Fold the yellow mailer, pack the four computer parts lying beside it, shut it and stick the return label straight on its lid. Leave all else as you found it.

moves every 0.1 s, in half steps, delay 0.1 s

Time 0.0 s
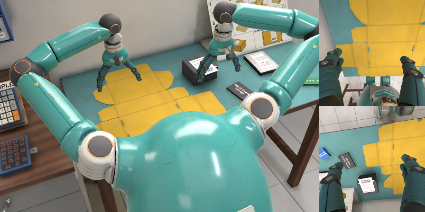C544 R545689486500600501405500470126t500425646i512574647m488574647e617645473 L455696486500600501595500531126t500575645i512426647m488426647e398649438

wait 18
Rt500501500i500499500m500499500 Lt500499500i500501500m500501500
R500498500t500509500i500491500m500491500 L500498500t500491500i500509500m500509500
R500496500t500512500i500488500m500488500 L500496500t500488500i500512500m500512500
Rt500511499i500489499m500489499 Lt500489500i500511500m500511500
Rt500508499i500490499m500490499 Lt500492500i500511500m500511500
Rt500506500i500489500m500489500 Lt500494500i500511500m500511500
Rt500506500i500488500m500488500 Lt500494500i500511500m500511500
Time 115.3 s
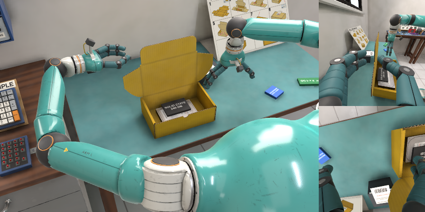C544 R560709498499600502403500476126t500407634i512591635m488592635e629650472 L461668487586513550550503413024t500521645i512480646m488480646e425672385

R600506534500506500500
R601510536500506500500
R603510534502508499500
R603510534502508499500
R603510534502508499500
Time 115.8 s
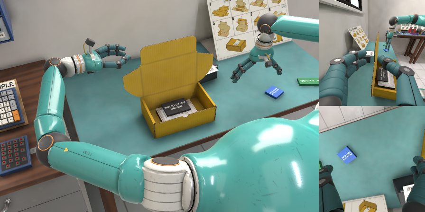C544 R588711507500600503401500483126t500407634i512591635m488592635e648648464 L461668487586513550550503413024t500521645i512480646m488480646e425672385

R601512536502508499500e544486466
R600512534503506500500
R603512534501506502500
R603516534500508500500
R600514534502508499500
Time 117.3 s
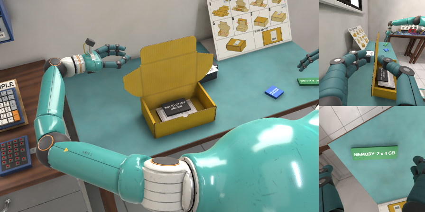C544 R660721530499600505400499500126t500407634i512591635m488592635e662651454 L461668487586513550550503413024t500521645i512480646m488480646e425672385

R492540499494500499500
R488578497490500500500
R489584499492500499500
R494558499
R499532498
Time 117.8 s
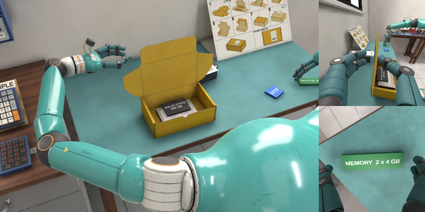C544 R658735530500600500400500500126t500407634i512591635m488592635e658657457 L461668487586513550550503413024t500521645i512480646m488480646e425672385

R502510499500500500500
hold
Rt500506504i500495503m500496503
Rt500514509i500488508m500488508
Rt500513509i500488508m500488508
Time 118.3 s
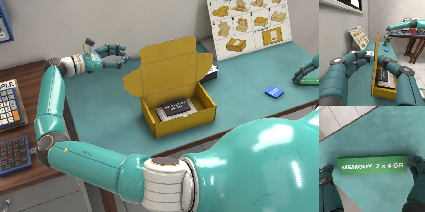C544 R658738530500600500400500500126t500410636i512589637m488590636e658660458 L461668487586513550550503413024t500521645i512480646m488480646e425672385

Rt500512507i500489507m500489507
Rt500504502i500496502m500492505
Rt500501500i500501500m500501500
Rt500508503i500495502m500496501
Rt500518507i500488505m500489504
Rt500524508i500482506m500483506
hold
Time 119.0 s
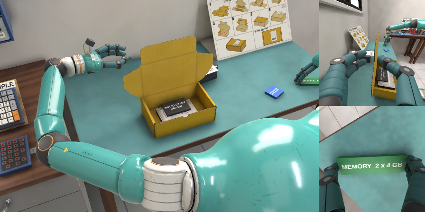C544 R658737530500600500400500500126t500421643i512580643m488580643e658659458 L461668487586513550550503413024t500521645i512480646m488480646e425672385

Rt500523507i500482506m500483506
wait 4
R497474500
R494444499
R477432490500498500500
R451442480498496501500
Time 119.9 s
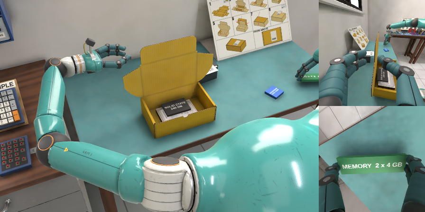C544 R657730530500600500400500500126t500421643i512579643m488579643e659656457 L461668487586513550550503413024t500521645i512480646m488480646e425672385

R426456469498494501500e515464483
R408470463500494500500e512466486
R397476458500494500500
R397476458498492501500
R397476458498492501500
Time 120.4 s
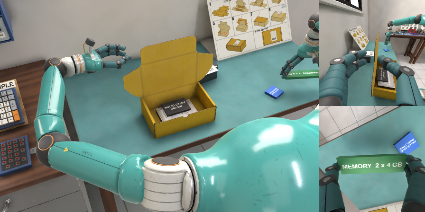C544 R634720520500600500400500494126t500421643i512579643m488579643e662648453 L461668487586513550550503413024t500521645i512480646m488480646e425672385

R397476458498492501500
R397478458498492501500
R398478460500492500500
R398478460498492501500e470496526
R398478460498494501500e464496528
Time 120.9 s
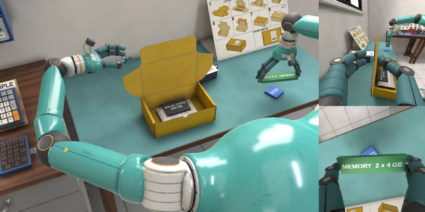C544 R606713509500600500401500487126t500421643i512579643m488579643e659647456 L461668487586513550550503413024t500521645i512480646m488480646e425672385

R400478459500494500500e456498531
R397478458500492500500
R397480458498492501500
R397484458498492501500
R397482458500492500500
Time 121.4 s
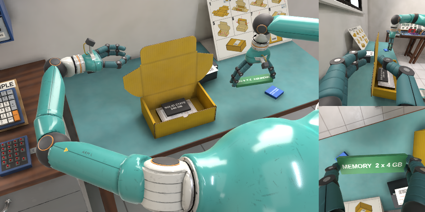C544 R578708498500600500402500480126t500421643i512579643m488579643e646647464 L461668487586513550550503413024t500521645i512480646m488480646e425672385

R397486458500492500500e422500533
R395490460498492501500e416498529
R397494458498494501500
R399500457500494500500
R397504458501492502500
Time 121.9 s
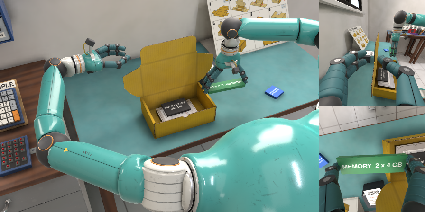C544 R549705487500600500404500474126t500421643i512579643m488579643e625647473 L461668487586513550550503413024t500521645i512480646m488480646e425672385

R397508458501492502500
R397514458498492501500e401508503
R398522460498492501500e401508496
R406528464501494502500
R428544475501496502500
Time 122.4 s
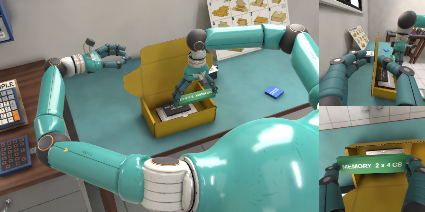C544 R521709476500600499406500467126t500421643i512579643m488579643e598650475 L461668487586513550550503413024t500521645i512480646m488480646e425672385

R450560488500496500500
R471572502
R487576510
R496568508
R501552504t500517506i500486505m500488505
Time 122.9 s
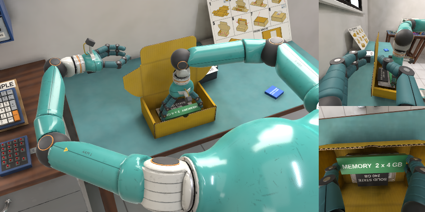C544 R511727475501600499406500465126t500421643i512579643m488579643e585660473 L461668487586513550550503413024t500521645i512480646m488480646e425672385

R500528500t500505502i500496502m500496502
Rt500499500i500501500m500501500
Rt500498499i500502499m500502499
Rt500497498i500503498m500503498
Rt500497498i500504497m500504497
Rt500492494i500507495m500506495
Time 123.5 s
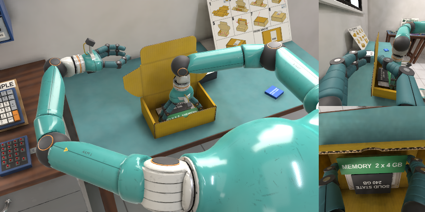C544 R511732475500600500406500465126t500418642i512582642m488582642e585664472 L461668487586513550550503413024t500521645i512480646m488480646e425672385

Rt500494496i500504497m500504497
hold
hold
Rm500501500
Ri500501500
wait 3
R502472499e502478503
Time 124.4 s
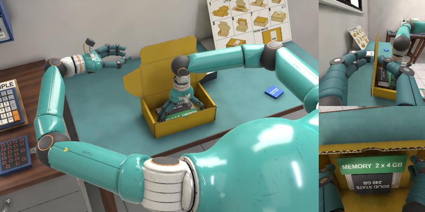C544 R511732475500600500406500465126t500411637i512588638m488588638e585664472 L461668487586513550550503413024t500521645i512480646m488480646e425672385

R502440496e506460505
R504418492e508452504
R513412490500500500500t500504503i500494504m500494504
R532426503500496500500t500512508i500486508m500487508
R556452517500494500500t500512508i500486508m500487508
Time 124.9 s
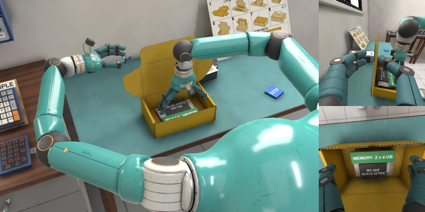C544 R513713474500600500407500464126t500413638i512585640m488585640e587654473 L461668487586513550550503413024t500521645i512480646m488480646e425672385

R580474532499492498500t500512506i500487505m500487505
R596488542499488498500t500511502i500489502m500486502
R603496544500488500500i500488500m500488500e598492502
R603502544500488500500t500505500i500488500m500489500e600492496
R601504546500488500500t500504500i500489500m500489500e594494491
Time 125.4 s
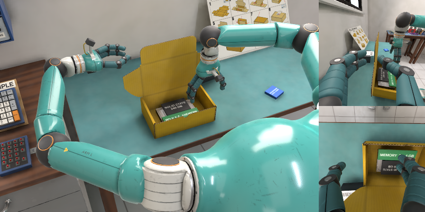C544 R537708483499600500410500455115t500431646i512564647m488563647e609650475 L461668487586513550550503413024t500521645i512480646m488480646e425672385

R600508544499488498500t500509500i500488500m500488500
R600510544499488498500t500510500i500488500m500489500
R600512544500488500500t500510500i500495500m500496500
R601514546500490500500t500508500i500496500m500496500
R603518544500490500500t500508500e572496469
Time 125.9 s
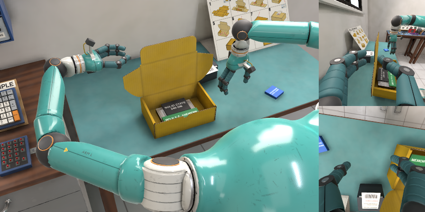C544 R565711495500600500416500445089t500443646i512549647m488550647e633650471 L461668487586513550550503413024t500521645i512480646m488480646e425672385

R600520544500488500500t500501500m500498500e562492469
R600520544500488500500t500506500i500492500m500492500
R600522544500488500500t500504500i500499500m500499500
R601524543502488499500i500498500m500498500
R599526542502488499500i500503500m500503500
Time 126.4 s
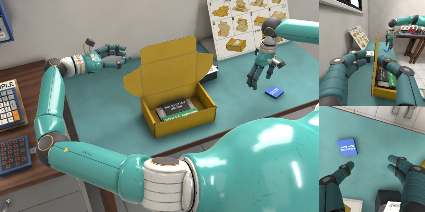C544 R593716507499600500423499437076t500451646i512544647m488545647e650649462 L461668487586513550550503413024t500521645i512480646m488480646e425672385

R593524539502490499500
R557514524500494500500
R519504508
R501500502
hold
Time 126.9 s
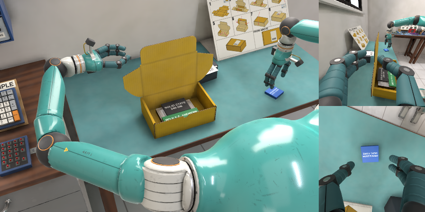C544 R609720514499600499427499432078t500451646i512546647m488547647e657650458 L461668487586513550550503413024t500521645i512480646m488480646e425672385

R500506500
R503540500
R506574501e495522506
R506576501500498500500e492524509
R504556502e495516504
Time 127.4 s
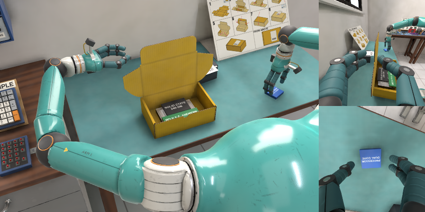C544 R610731514500600499427499432078t500451646i512547647m488547647e656653459 L461668487586513550550503413024t500521645i512480646m488480646e425672385

R503532500
hold
hold
Rt500504500i500496500m500496500
Rt500512500i500488500m500488500
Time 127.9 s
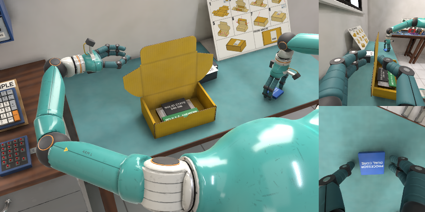C544 R610736514500600500427500431078t500451646i512546647m488547647e655655459 L461668487586513550550503413024t500521645i512480646m488480646e425672385

hold
Rt500510500i500488500m500488500
Rt500511500i500495500m500495500
Rt500505500i500495500m500495500
Rt500505499i500496500m500496500
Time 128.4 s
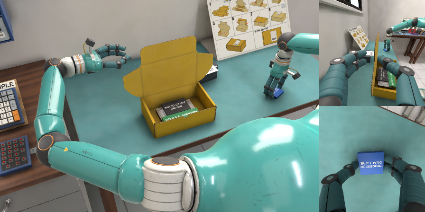C544 R610736514500600501427500431054t500463646i512534647m488534647e655655459 L461668487586513550550503413024t500521645i512480646m488480646e425672385

Rt500505498i500496499m500496499
Rt500514497i500490498m500491498
Rt500522495i500485497m500485497
Rt500523494i500483496m500483496
Rt500523494i500482496m500482496
hold
Ri500481496
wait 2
R500474497
R496444498
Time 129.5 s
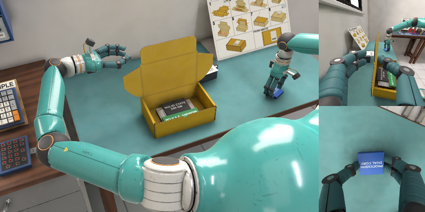C544 R610736514500600500427500431050t500465645i512532646m488532646e655655459 L461668487586513550550503413024t500521645i512480646m488480646e425672385

R475432494500504500500
R452438484500506500500
R425452475500508500500
R407464471499510498500
R399472467499512498500
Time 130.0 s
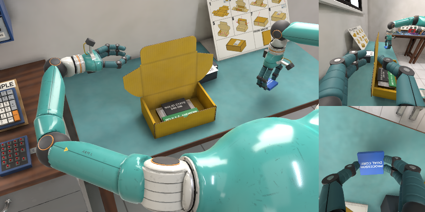C544 R597720510500600500424500435050t500465645i512532646m488532646e654651460 L461668487586513550550503413024t500521645i512480646m488480646e425672385

R399474467500512500500e446494532
R399474467500510500500
R397474466498510501500
R399474467498512501500
R397476468500512500500
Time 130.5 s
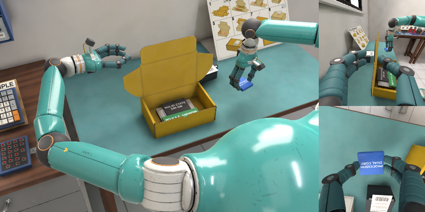C544 R569713501500600500417500444050t500465645i512532646m488532646e639650469 L461668487586513550550503413024t500521645i512480646m488480646e425672385

R396476467500512500500
R396478467500512500500e412496520
R396480467500512500500e410492514
R397486466500510500500e406494509
R396492467500510500500e404498504
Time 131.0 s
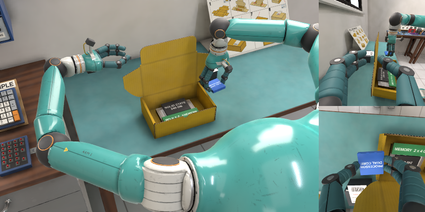C544 R541707492500600500411500453050t500465645i512532646m488532646e616650475 L461668487586513550550503413024t500521645i512480646m488480646e425672385

R396500467500512500500e402504498
R397508466501512502500e407506491
R403520469501510502500e408512485
R419536484501508502500e422520484
R444550503501506502500
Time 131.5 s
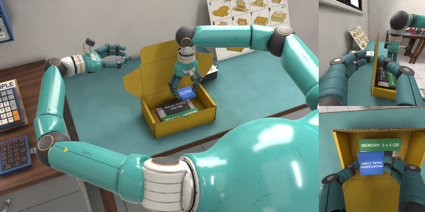C544 R513710484500600500407500463050t500465645i512532646m488532646e589651474 L461668487586513550550503413024t500521645i512480646m488480646e425672385

R469564519
R481570528
R490562520
R496550511500500500500t500516496i500487497m500487497
R500526503t500506499i500495499m500495499
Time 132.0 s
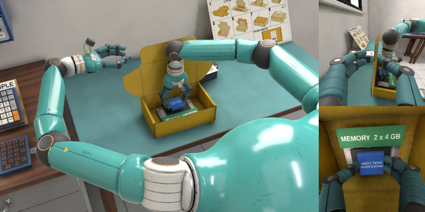C544 R506726489500600500407500464050t500465645i512532646m488532646e578661471 L461668487586513550550503413024t500521645i512480646m488480646e425672385

R500508500t500499500i500501500m500501500
Rt500498500i500503500m500503500
Rt500498500i500504500m500504500
Rt500497500i500505500m500505500
Rt500492500i500511500m500511500
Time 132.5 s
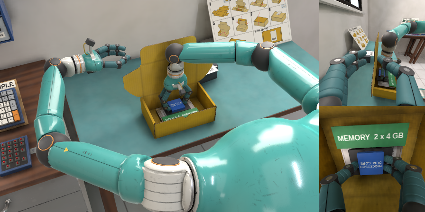C544 R506728489500600500407500464055t500462645i512534646m488534646e578662470 L461668487586513550550503413024t500521645i512480646m488480646e425672385

Rt500491500i500512500m500512500
Rt500492500i500511501m500511501
Rt500497500i500508501m500508501
Rt500502500
hold
Rt500503500i500502500m500502500
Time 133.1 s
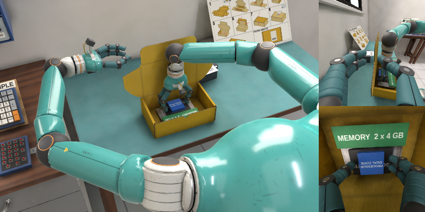C544 R506728489500600500407500465076t500453645i512546647m488546647e578662470 L461668487586513550550503413024t500521645i512480646m488480646e425672385

Rm500499500
Ri500501500m500496500
R502500499t500503500i500501500m500499500 L503500500
R504478495t500509500i500494500m500495500 L521504504500498500500e502512499
R506452488t500514499i500489500m500490500 L540508509t500497500i500503500m500503500e506524501
R510430474t500497500i500498500m500497500 L548506513500498500500t500497499i500502500m500501500e511528507
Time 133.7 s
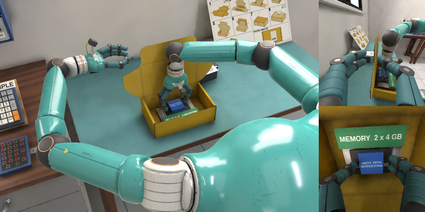C544 R506725488500600500407500465066t500461645i512543647m488544647e579662471 L464669488585513550550503414023t500521645i512480646m488480646e425673385

R520426467498504501500t500502500i500498500m500497500 L547506514t500497500i500502500m500502500e513526513
R538432478492518503500t500509501i500491500m500491500 L545508516t500497499i500502499m500502499e513518513
R558450493485534507500t500512500i500488500m500488500 L542508515t500493498i500505499m500505499e511510514
R578462513477550513500t500512500i500488500m500488500e603488519 L527504512t500496501i500504501m500503501e506504508
R595472525471562515500t500505500i500488500m500488500 Lt500498501i500503501m500503501e502502503
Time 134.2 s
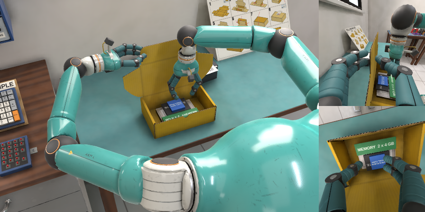C544 R516708483495600494402494482042t500472646i512531647m488532647e590653474 L476671492585514551551503414012t500514644i512485646m488485645e428678388

R603474532469568516500t500505500i500495500m500493500 Lt500498502i500503501m500503501
R600476534469568516500t500503500i500495500m500494500 Lt500496500i500505500m500505500
R598480538469568516500i500498499m500498499 Lt500495500i500506500m500505500
R595480541469568516500t500506499i500494499m500495499 Lt500494500i500506500m500505500
R591482546471566518500t500502500i500499500m500498500e607496465 Lt500495500i500506500m500505500
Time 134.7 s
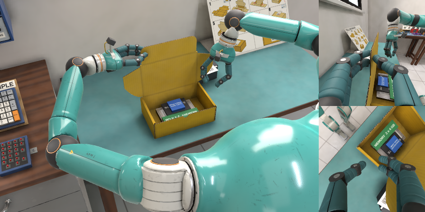C544 R543701491469592478414482547027t500478645i512523646m488522646e625654473 L477671492585514551551503414002t500510646i512491647m488490647e429679389

R584484556471566518500t500506498i500496499m500495499 L500500497504502502500t500500499i500501500m500505500
R561484572469568516500t500498500i500500501m500500501 L504504489531514517500t500496498i500505498m500503499
R531486582471568515500 L510508480560528532500t500490495i500508496m500506497
R495488588472568516500 L510512477572534540500t500485493i500511494m500507495
R467490581474562515500 L510518477573532545500i500513494m500506497
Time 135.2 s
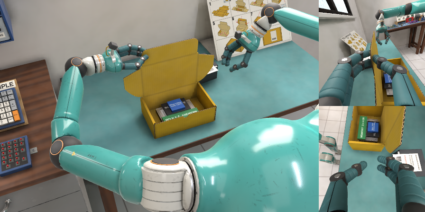C544 R558696510441579484463492592023t500480645i512520647m488520647e645654466 L478671489589513543536536414000t500508646i512490648m488494646e430681390

R470496549483538511500 L508524478572528550500i500516493m500504498e502500503
R485500517495514504500 L508530481566522550500i500515494m500503499
R497500502 L506526488541514534500t500488494
L502520499514506515500
Li500520492
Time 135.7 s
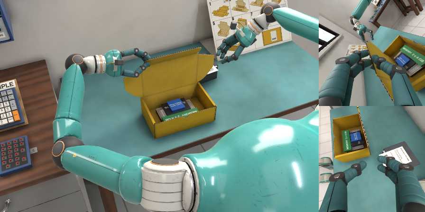C544 R553695518433574491486500599024t500479645i512521647m488520647e641656468 L480674483590524535500582443000t500507645i512487648m488494645e431682391

hold
hold
hold
Le494490495
Re498492501 Le485474491
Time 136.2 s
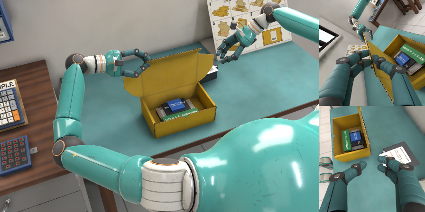C544 R553695518433574491486499599024t500479645i512521647m488520647e641656468 L480675484590525535500582443000t500507645i512488648m488494646e431682392

Le483464488
Le484460489
Le485456491
Le488460491
Le489460493
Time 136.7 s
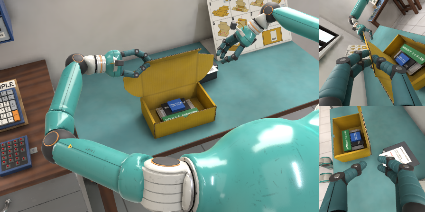C544 R553695518433574491486499599024t500479645i512521647m488520647e641655468 L480675484590525535499582443000t500507645i512489648m488494646e427673389

L498510501e492460496
Le494460495
L498508501498498501500e495460496
Le498472497
hold
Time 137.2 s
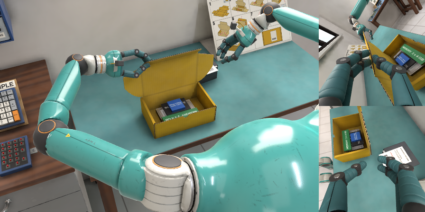C544 R553695518433574491486499599024t500479645i512521647m488520647e642655468 L480675483590525535499582443000t500507645i512489648m488494646e425662388

hold
hold
hold
R500500503 L500522497530504522500e495524486
R501500504499500498500 L503534490561506543500e488550469
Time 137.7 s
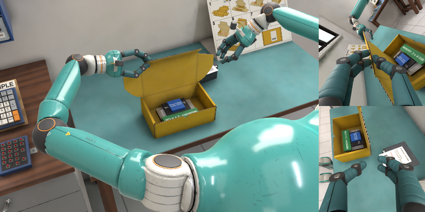C544 R553695518433574491486499599024t500479645i512521647m488520647e641655468 L480675483590526536498584446000t500507645i512489648m488494646e425661388

R500500503 L503544490576504550500e487558457
L501544494582500548500e486548453
L498542501582500540500
L496540505578500536500
L496536511576498532500
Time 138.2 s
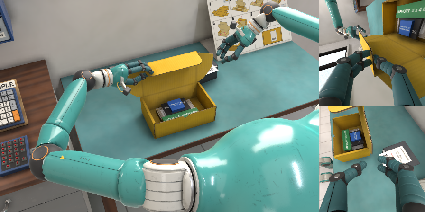C544 R554695519434574490486500599024t500479645i512521647m488520647e641655468 L480684482579527555460591513000t500508645i512490647m488494646e422674378

L496530511565498525500t500491495i500513494m500503499e514570479
L498510504515498506500t500497499i500505499m500501500
L502490496465498487500t500501500i500499500m500499500
L501478492443500478500t500502500i500497500m500498500
L501478494439500477500t500502500i500496500m500496500e493438523
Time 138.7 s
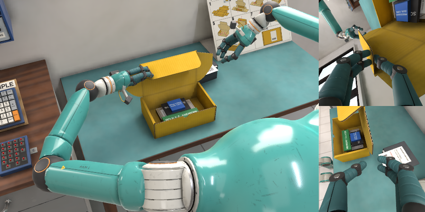C544 R553695519434574490486500599024t500479645i512521647m488520647e641655468 L480686483577523559454585527002t500510646i512489648m488493646e423682374

L500476497439500477500t500504500i500496500m500496500e498442527
L499474498440500475500t500510499i500491499m500488500e503456530
L493474501440500471500t500509500i500491499m500487501e510476535
L483474498441500470500t500507500i500493499m500491501e512494531
L462476484456498476500i500498499m500498500e505506509
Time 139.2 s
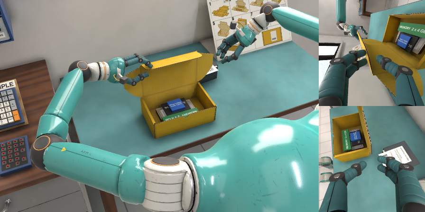C544 R554695519434574490486500599024t500479645i512521647m488520647e641655468 L479680482585532542477594474023t500519646i512478647m488480646e423670382

L440484471469496483500i500502500m500501500e497514487
L435498472471488489500i500503500e490508475
L444516483462476494500
L454526496448464495500
L460530503438454495500
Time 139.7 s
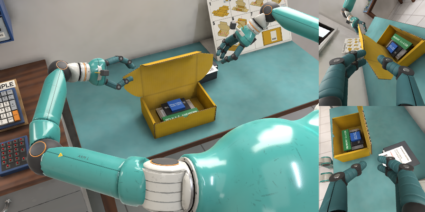C544 R553695519434574490486500599024t500479645i512521647m488520647e641656468 L464680476583536542495580440024t500521646i512479646m488480646e422670379

L465536507435452495500
L466534509435452495500
L467534510436452496500
L465534510436452496500e506460521
L465534510435454495500
